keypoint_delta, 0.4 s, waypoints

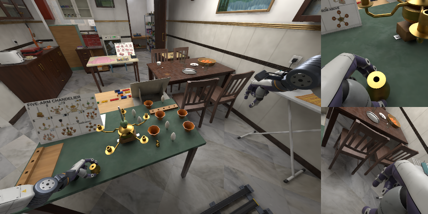R 417 299 407, 2 100 9, 17 -9 98, 26, tips 15 18 124, 15 76 125, 7 43 74, -10 40 66, -21 39 59. L -376 662 242, 47 87 17, 35 0 -94, 42, tips 15 -18 124, 23 -75 125, 6 -74 125, -10 -41 62, -21 -39 56. Base. Head 0 40. Camera 1478, 0 64 77, 100 0 0

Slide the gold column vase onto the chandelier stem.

R500500500499501496500500504t500500500i500500501m500500500r500500500l499500500 L500479500495501514505501485t501485497i499509499m500508498r500499496l500500497 B500500500
